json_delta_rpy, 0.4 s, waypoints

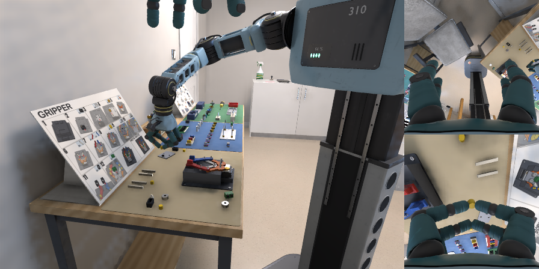R 431 -376 82, -2 -12 -99, 63 -77 8, 7, tips 19 -11 108, 19 12 109, -19 7 108, -19 -7 108. L 563 87 448, 0 0 -100, 0 -100 0, 112, tips 19 66 131, 19 -66 131, -19 -66 131, -19 66 131. Base. Camera 695 350 401, -47 -82 -33, -87 50 0

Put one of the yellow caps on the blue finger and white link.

{"right": {"position": {"x": -92.5, "y": 66.4, "z": -0.5}, "rotation": {"roll": 0.2, "pitch": 0.5, "yaw": -32.9}, "grip": 0.00, "thumb": {"thumb_x": 0.0, "thumb_y": 1.7, "thumb_z": -0.9}, "index": {"index_x": 0.0, "index_y": -3.1, "index_z": -1.9}, "middle": {"middle_x": 0.0, "middle_y": -1.4, "middle_z": -1.0}, "ring": {"ring_x": 0.0, "ring_y": 1.4, "ring_z": -1.0}}, "left": {"position": {"x": 0.3, "y": -0.1, "z": -0.1}, "rotation": {"roll": 0.0, "pitch": -0.1, "yaw": 0.0}}, "base": {"forward": 0.1, "left": 0.0, "turn_left": 0.0}}
